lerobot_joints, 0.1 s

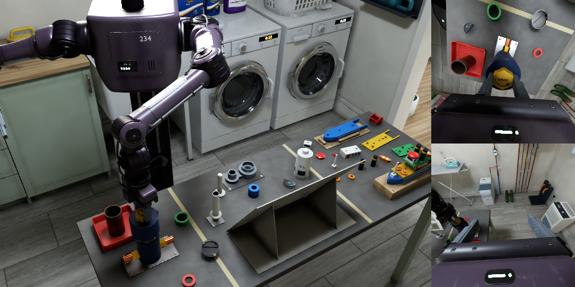R joints -26 72 56 118 -65 6 -96, 510 -383 477, 78 35 -52, 41 -91 0, 110. L joints 97 2 -114 66 -71 16 100, 548 -1 211, 0 0 -100, 82 57 0, 40. Torso joints 827. Base. Camera 1372 111 1107, -78 9 -62, 11 99 1
{"right_j1.pos": -25.7, "right_j2.pos": 71.9, "right_j3.pos": 56.1, "right_j4.pos": 117.9, "right_j5.pos": -64.8, "right_j6.pos": 6.1, "right_j7.pos": -96.1, "right_grip.pos": 100, "left_j1.pos": 97.4, "left_j2.pos": 1.8, "left_j3.pos": -114.4, "left_j4.pos": 65.5, "left_j5.pos": -70.6, "left_j6.pos": 16.4, "left_j7.pos": 99.8, "left_grip.pos": 37, "t1.pos": 826.9, "forward.pos": 0.0, "left.pos": 0.0, "turn_left.pos": 0.0}

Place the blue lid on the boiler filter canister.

{"right_j1.pos": -25.8, "right_j2.pos": 72.0, "right_j3.pos": 56.0, "right_j4.pos": 117.8, "right_j5.pos": -64.7, "right_j6.pos": 6.2, "right_j7.pos": -96.1, "right_grip.pos": 100, "left_j1.pos": 96.2, "left_j2.pos": 1.6, "left_j3.pos": -114.9, "left_j4.pos": 64.9, "left_j5.pos": -69.7, "left_j6.pos": 15.7, "left_j7.pos": 99.5, "left_grip.pos": 1, "t1.pos": 826.9, "forward.pos": 0.0, "left.pos": 0.1, "turn_left.pos": 0.0}
